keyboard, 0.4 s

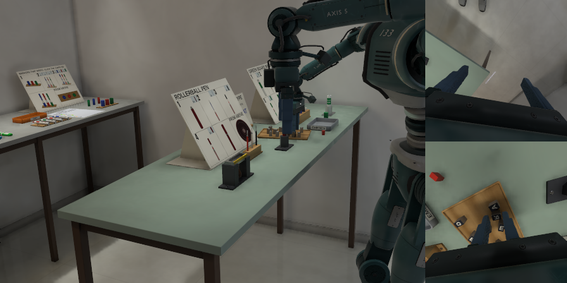R 335 498 1973, 0 100 0, -51 -1 -86, 27. L 148 236 996, 0 100 0, -8 0 -100, 110. Base. Camera 543, -1 27 96, 100 4 0

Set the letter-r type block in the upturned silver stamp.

R> f12
